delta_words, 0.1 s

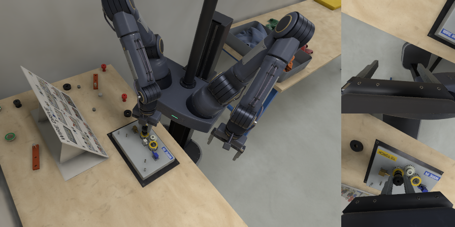R 10 838 595, 0 100 0, 92 0 -39, 28. L 334 796 492, 0 100 0, -83 0 56, 110. Base. Camera 1791, 11 77 63, 99 -15 0

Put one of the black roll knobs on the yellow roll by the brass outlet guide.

R right 1 down 6 away 1 close 13 L right 0 B500500500
